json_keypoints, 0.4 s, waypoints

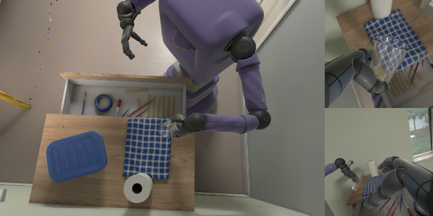R 425 -30 260, -14 88 -46, 91 30 28, 83, tips 17 -11 104, 26 92 107, 7 92 107. L 473 326 132, -13 -68 -72, -46 -60 65, 54, tips 17 -7 106, 26 -76 107, 7 -76 107. Camera 653 462 1143, -17 -22 -96, -81 59 0
{"right": {"points": [441.6, -135.1, 314.9, 377.9, -45.1, 245.1, 471.6, -14.8, 274.0], "thumb": [16.7, -10.8, 104.2], "index": [26.3, 91.7, 106.6], "middle": [7.2, 91.7, 106.6]}, "left": {"points": [489.1, 408.3, 218.3, 456.2, 304.3, 156.0, 490.5, 348.6, 107.8], "thumb": [17.1, -6.9, 105.7], "index": [26.3, -76.4, 106.6], "middle": [7.2, -76.5, 106.6]}}

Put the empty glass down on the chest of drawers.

{"right": {"points": [441.6, -135.1, 314.8, 378.0, -45.0, 245.0, 471.6, -14.8, 274.1]}, "left": {"points": [503.0, 473.1, 230.4, 515.6, 382.7, 147.1, 550.5, 425.9, 126.6], "thumb": [18.0, -34.4, 100.9], "index": [26.3, -55.4, 102.5], "middle": [7.2, -64.5, 105.5]}}
